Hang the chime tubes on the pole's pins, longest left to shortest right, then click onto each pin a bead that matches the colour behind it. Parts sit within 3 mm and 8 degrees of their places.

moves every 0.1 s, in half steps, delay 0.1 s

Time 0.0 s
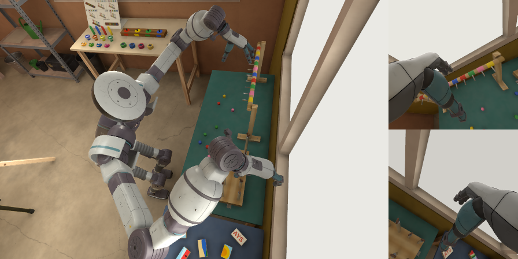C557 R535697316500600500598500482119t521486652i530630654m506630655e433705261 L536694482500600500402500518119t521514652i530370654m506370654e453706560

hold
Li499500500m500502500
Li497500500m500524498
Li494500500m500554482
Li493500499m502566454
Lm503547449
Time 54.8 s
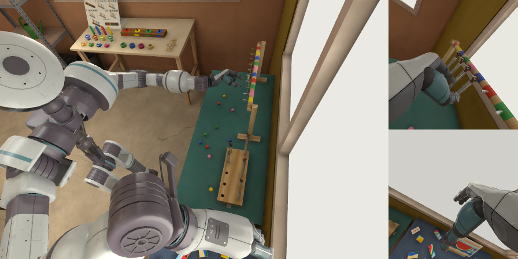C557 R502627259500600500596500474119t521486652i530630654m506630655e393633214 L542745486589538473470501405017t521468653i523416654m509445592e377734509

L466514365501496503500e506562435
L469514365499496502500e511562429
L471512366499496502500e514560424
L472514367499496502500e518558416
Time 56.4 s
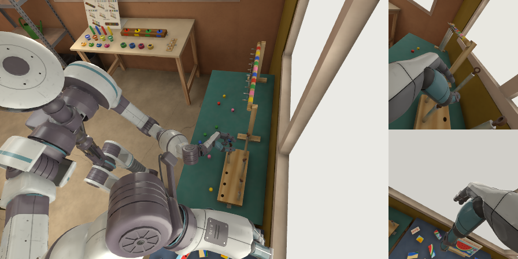C557 R502627258500600500596500474119t521486652i530630654m506630655e393632214 L521756380589543486485500401017t521468653i523416654m509446593e390771436

L470534372500494504500e507504395
L467536373500492504500e501502389
L469534374500492504500e500496386
L474540372500492504500e514488394
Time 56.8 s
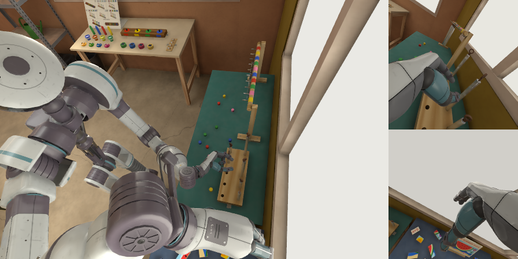C557 R502627259500600500596500474119t521486652i530630654m506630655e393632214 L515763354589546491490500400017t521468653i523416654m509446593e394771417

L484538371499490506500e558472415
L501536380499490506500e596458432
L517532398501490507500e606450439
L528526427e586454451
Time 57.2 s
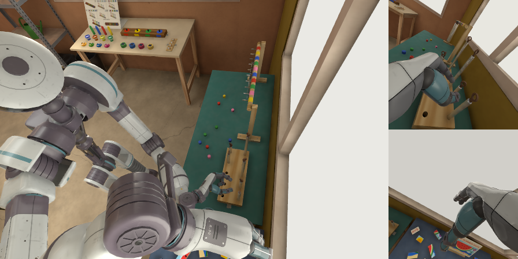C557 R502627258500600500596499474119t521486652i530630654m506630655e393632214 L513770329588548498497500400017t521468653i523416654m509446593e404766398

L529514454500496504500e566462467
L519506481e537478486
L506502494498500504500
hold
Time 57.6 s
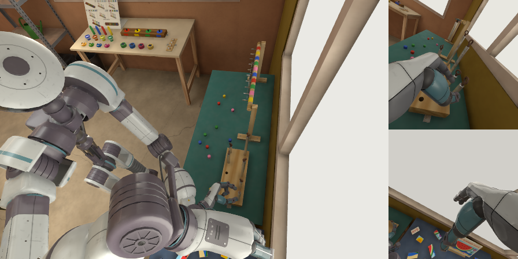C557 R502627258500600500596500474119t521486652i530630654m506630655e393632214 L517774321587549501501501400017t521468653i523416654m509446593e418759391

hold
hold
L512506500500502500500t500497500i500502500e519492508
L522510501t500495500i500503500e535486515
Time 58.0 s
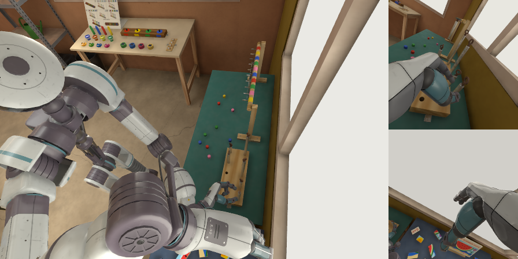C557 R502627259500600500596500474119t521486652i530630654m506630655e393632214 L517774321587550500500500400017t521468653i523416654m509446593e418759391

L530512503500502500500i500503500e533484511
L524514502t500496500i500504500e517492502
L514506499t500496500
Lt500496500i500504500
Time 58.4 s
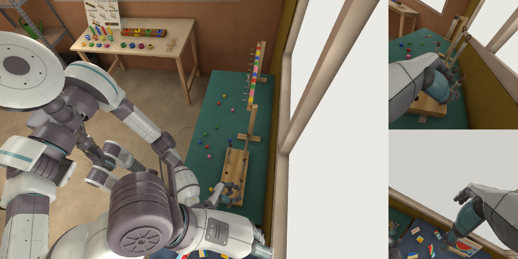C557 R502627259500600500596500474119t521486652i530630654m506630655e393633214 L523776321587550499499500400009t522462653i523420655m509446593e423756392

Lt500496500i501504500
Lt500496500
Lt499496500i500504500
Lt500499500i500501500
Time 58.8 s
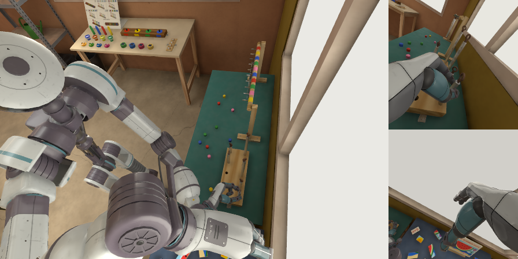C557 R502627259500600500596500474119t521486652i530630654m506630655e393633214 L523776321587550499499500400003t522458653i524424655m509446593e423756392

Lt500498499i500502499m500500499
L500498500t501494498i501505498m500500496
L500482500t500491497i501508497
L500460500m500500496
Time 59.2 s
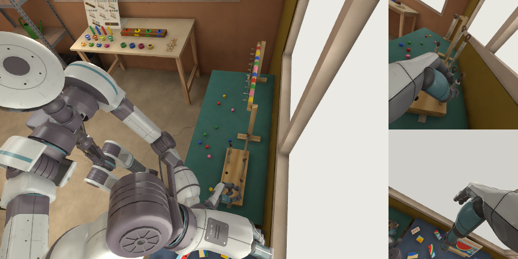C557 R502627259500600500596500474119t521486652i530630654m506630655e393633214 L523776321587550499499500400001t522457653i524425654m509445591e423756392

L502438501i501507498m500500496
L498432508t501493498m500500496e501498503
L483436539m500500496e467522519
L469448574m500500496e427548533
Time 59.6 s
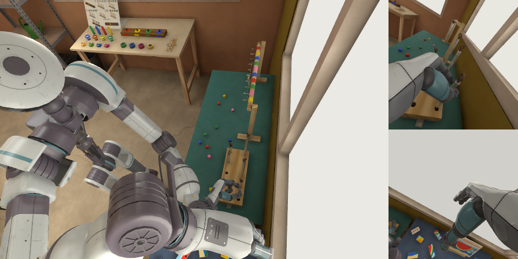C557 R502627259500600500596500474119t521486652i530630654m506630655e393632214 L522764322586550499499500400001t521456653i524425654m509445586e424756393

L456464606e416556559
L454474618m500500496
L454484623
L455492624e459526610
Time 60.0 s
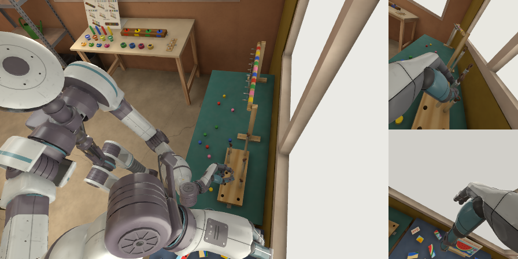C557 R502626258501600500596499474119t521486652i530630654m506630655e393632214 L514756342586551498498499400001t521456653i524425654m509445581e411765403

L462496625m500499498e461520613
L472492626e466510613
L483492627e444512590
L492490628e421518562
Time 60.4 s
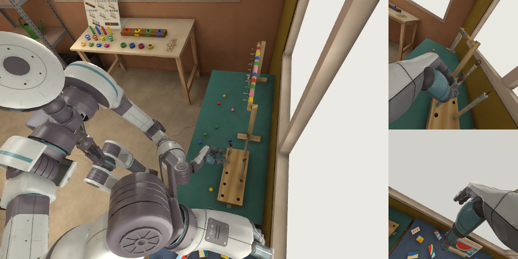C557 R502627259500600500596500474119t521486652i530630654m506630655e393633214 L506755367586550498498500400001t521456653i524425654m509444579e402769426

L504492627e419516549
L516490625e427512538
L532488625e456500544
L541492622e482492558
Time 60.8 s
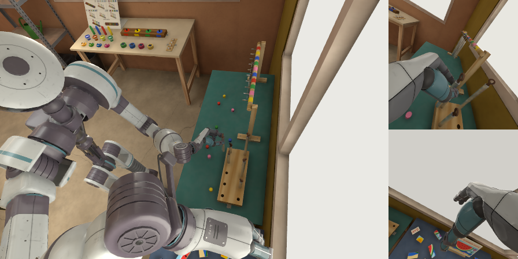C557 R502626259501600500596499474119t521486652i530630654m506630655e393632214 L508752393586550498498499400001t521456653i524425654m509444578e387772437

L548490622e506484574
L551488619500498500500e513480573
L552488617e512478570
L553486615e513474568
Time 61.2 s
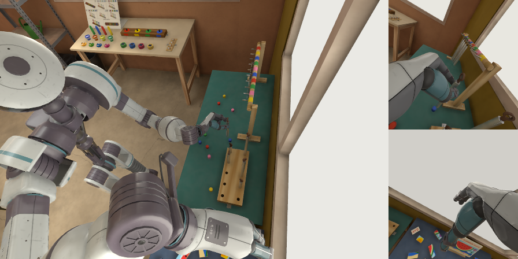C557 R502627259500600500596500474119t521486652i530630654m506630655e393633214 L517751417586551499499499400001t521456653i524425654m509444578e386769450

L551488616e511474568
L550488618e511472568
L550488618e512472566
L551486616e514468562
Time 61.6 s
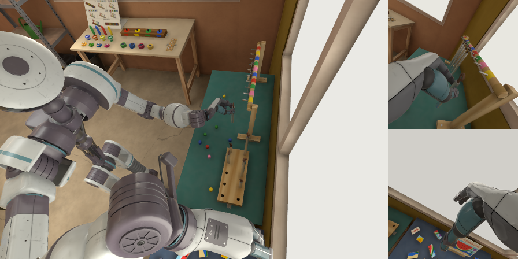C557 R502627259500600500596500474119t521486652i530630654m506630655e393633214 L528748440586550499499500400001t521456653i524425654m509444578e388764464

L551488616e513468560
L552486615e516466554
L551488607e520468547
L550488593e523470537
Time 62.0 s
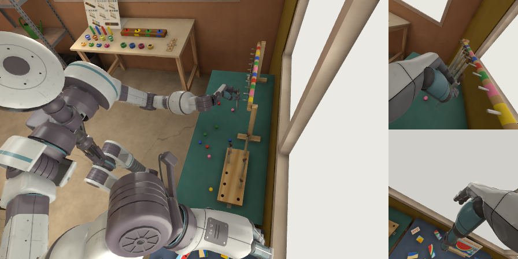C557 R502627259500600500596500474119t521486652i530630654m506630655e393633214 L538745464586550499499500400001t521456653i524425654m509444578e391757476

L542490569e522478526
L532492545e519484515
L516498520e511494506
L505500507e504498500
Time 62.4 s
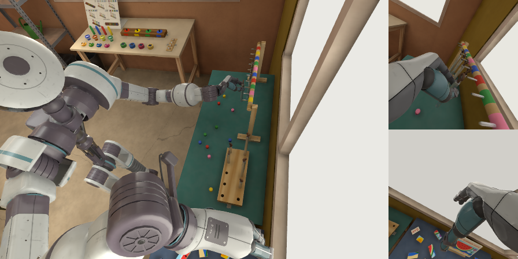C557 R502627259500600500596500474119t521486652i530630654m506630655e393633214 L546743477586551499499500400001t521456653i524425654m509444578e394753483

Le501500498
L498500499501498498500
hold
hold
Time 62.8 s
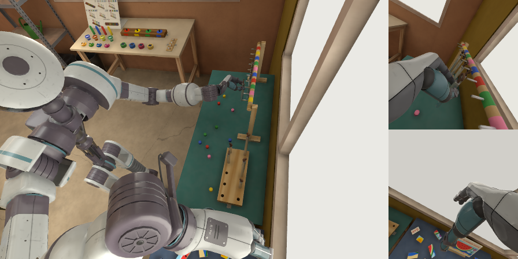C557 R502627259500600500596500474119t521486652i530630654m506630655e393632214 L546743477587550500500500400001t521456653i524425654m509444578e395752483

hold
L510498494
L519496490499500497500
L530496487e530498487
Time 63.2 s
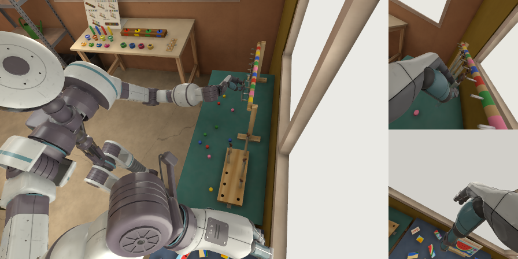C557 R502627259500600500596500474119t521486652i530630654m506630655e393632214 L547743476587550500500500400001t521456653i524425654m509444578e395753482

L534498489e532496488
L533500490e532496488
L525502491
L514504496
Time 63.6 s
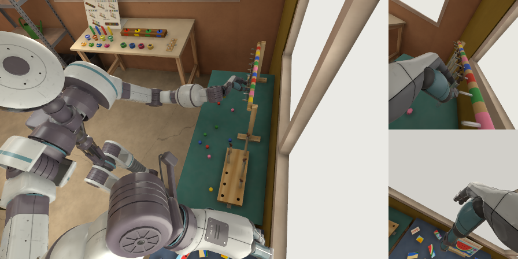C557 R502627259500600500596500474119t521486652i530630654m506630655e393632214 L553743474587549500500500400001t521456653i524425654m509444578e401752479

L504502500
hold
hold
hold
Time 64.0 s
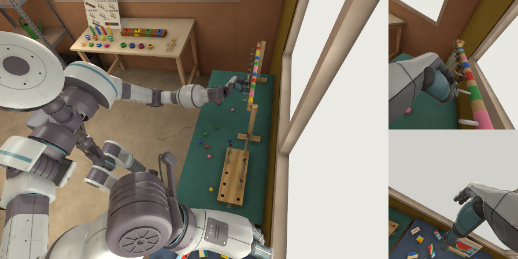C557 R502627259500600500596500474119t521486652i530630654m506630655e393632214 L554743474587549500500500400001t522456653i524425654m509444578e403752478

hold
Lt501496499i501504499
Lt499500500i500501500
L500502500t500501500i500499500
hold
Lt500501500i500499500
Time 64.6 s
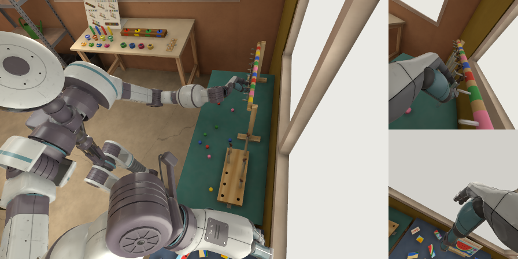C557 R502627259500600500596500474119t521486652i530630654m506630655e393633214 L554743474587549500500500400003t521458653i524424654m509444578e403752478

Lt500501500i500499500
Lt500506500i499495500m500500501
Lt500509500i499493500m500501506
Lm500502509
Lm500502509
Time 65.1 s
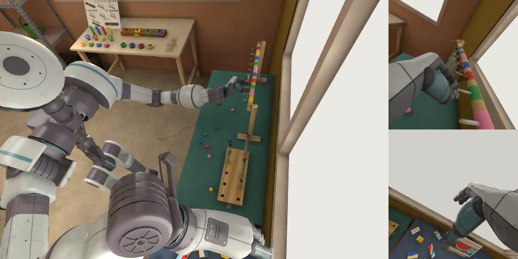C557 R502627259500600500596500474119t521486652i530630654m506630655e393633214 L554744474587549500500500400011t521463653i523419654m509445580e403752478

Lm500500504
Lm499500503
Lm499500503
Lm500500503
Lm500499503
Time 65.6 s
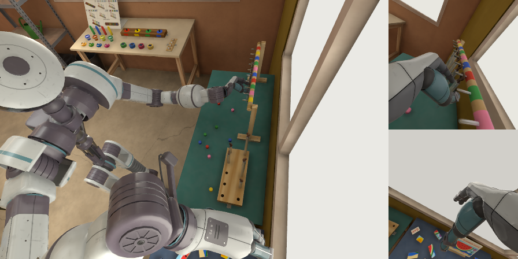C557 R502627259500600500596500474119t521486652i530630654m506630655e393633214 L554744474587549500500500400016t521467653i523416654m508447590e403752478

hold
hold
hold
L489496496
L468490492500498500500
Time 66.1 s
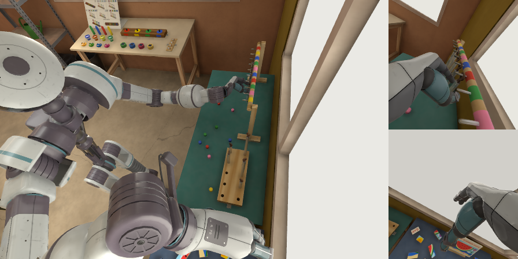C557 R502627259500600500596500474119t521486652i530630654m506630655e393633214 L554743474587549500500500400016t521467653i523416654m508446593e403752478

L442496473e463512501
L421514444500498500500e448524490
L411534417e442534473
L410544401501498503500e442540457
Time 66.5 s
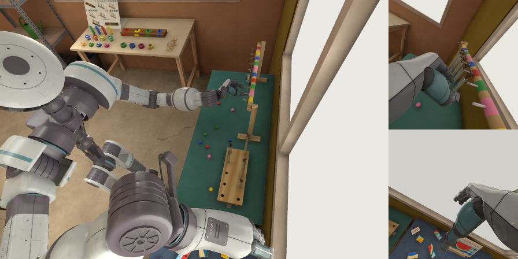C557 R502627259500600500596500474119t521486652i530630654m506630655e393632214 L542744467587549501502500400016t521467653i523416654m508446593e396755478

L420542393e448538449
L428542386500498500500e457536440
L432546381500498500500e463536434
L437544377500498500500e470536429
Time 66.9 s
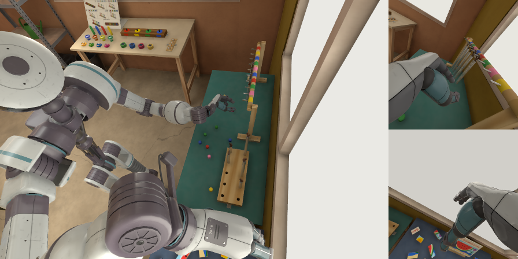C557 R502627259500600500596500474119t521486652i530630654m506630655e393632214 L526753445587549503503500400016t521467653i523416654m508446593e385763468

L441542374500498500500e476532423
L444544372499498502500e478530420
L449540372500498500500e482526415
L452542371500498500500e483522414
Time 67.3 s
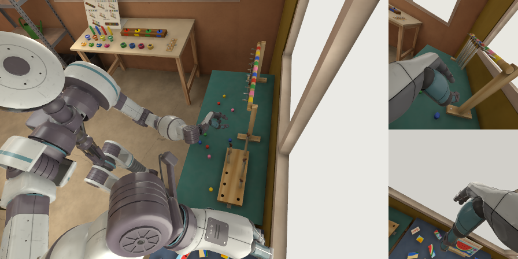C557 R502627259500600500596500474119t521486652i530630654m506630655e393633214 L514761420587550504505500400016t521467653i523416654m508446593e380769454

L454546370500498500500e484520412
L460544369499498502500e491516408
L473548374499498502500e499512406
L493546383499496502500e512508406
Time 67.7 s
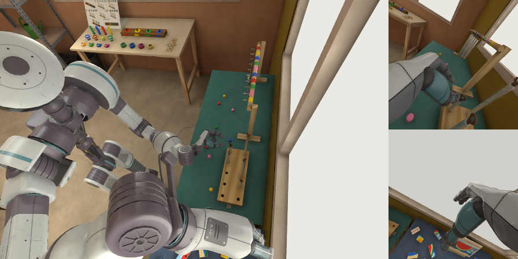C557 R502627259500600500596500474119t521486652i530630654m506630655e393633214 L505771391586550506507500400016t521467653i523416654m508446593e377774431

L512542406e522502421
L525532438500498500500e528498445
L525520470e522496471
L515508490
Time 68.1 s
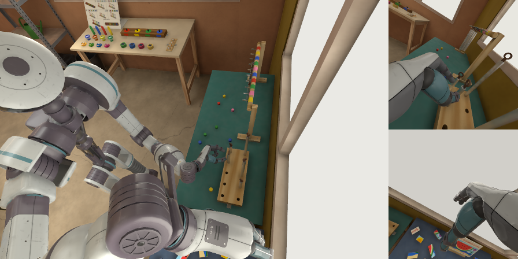C557 R502627258500600500596500474119t521486652i530630654m506630655e393633214 L508777378586550508509500400016t521467653i523416654m508446593e381774420

hold
L497500501499500502500
hold
hold
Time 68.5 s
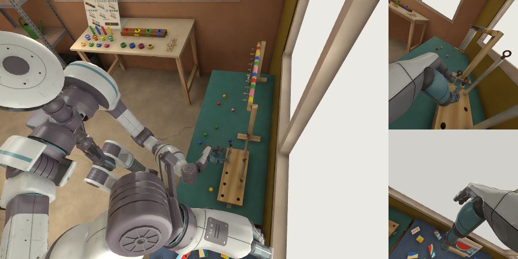C557 R502627259500600500596500474119t521486652i530630654m506630655e393632214 L509777377586550508509500400016t521467653i523416654m508446593e382774419

L512508502500502500500t500499500
L523512503t500496500i500503500
L529514502500502500500
L523512499t500497500i500503500
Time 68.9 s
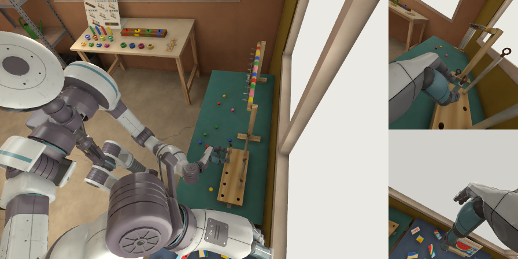C557 R502627259500600500596500474119t521486652i530630654m506630655e393632214 L512779377586550507508500400013t521465653i523417654m508446593e383774419

L513508500t500497500i500503500
Li500503500
Lt500497500i501503500
Lt500497500i501503500
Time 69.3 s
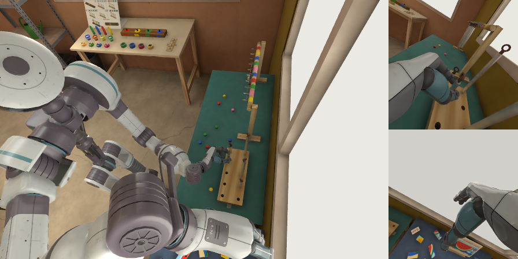C557 R502627259500600500596500474119t521486652i530630654m506630655e393632214 L515780377586550507508500400008t522462653i523421654m508446593e385773418

Li500503500
Lt500497500i500503500
Lt500497500i500503500
L500496500i500503500
L500478500t499500500i500501500
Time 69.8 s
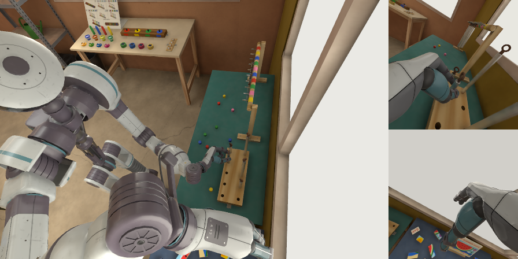C557 R502627259500600500596500474119t521486652i530630654m506630655e393632214 L515780377586550507508500400003t522458653i524424655m508446593e385773418

L500456500t500496499i501504499m500500498e511498501
L500436504t501493498i501507498m500501496e514498503
L496430516t501492497i501507497e510498510
L483436552t501491498i501508498m500500496e492502536
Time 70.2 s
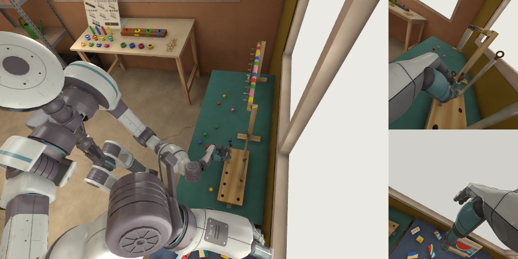C557 R502627259500600500596500474119t521486652i530630654m506630655e393632214 L514773378586550507508500400002t522458653i524425655m508446591e387773418

L473446592m500500496e473502570
L476460624m500500496e466502591
L492464632m500500496e476496594
L513470630m500500496e491490588
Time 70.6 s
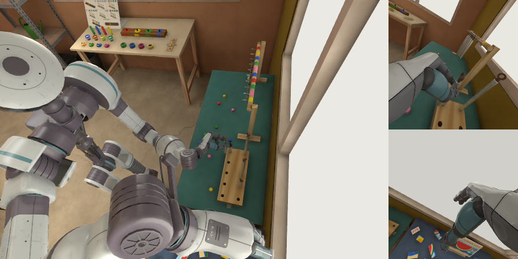C557 R502627258500600500596500474119t521486652i530630654m506630655e393633214 L510761393586550507508500400001t522457653i524425655m509446586e383773430

L531472626e505484583
L549470624m500500496e518480576
L555472621500498500500e524478570
L559470618e529478564
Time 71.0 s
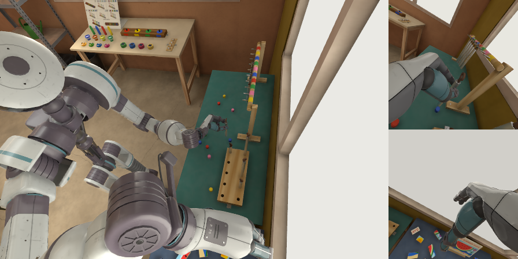C557 R502627259500600500596500474119t521486652i530630654m506630655e393632214 L515756419586550507508500400001t522457653i524425655m509446581e383770447

L560466619m500498499e533476561
L562466616e536472560
L565460611e540470556
L567462603e543470546
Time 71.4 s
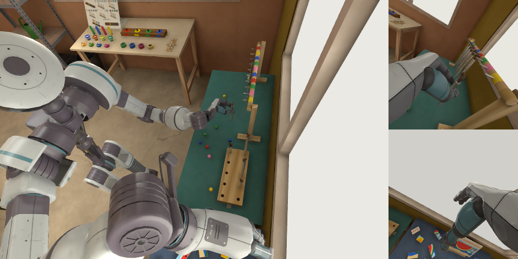C557 R502627259500600500596500474119t521486652i530630654m506630655e393633214 L527749443586550507508500400001t522457653i524425655m509444579e389766460

L564474592e541472538
L554482568e535478528
L539490546e525484516
L519500519e513494505
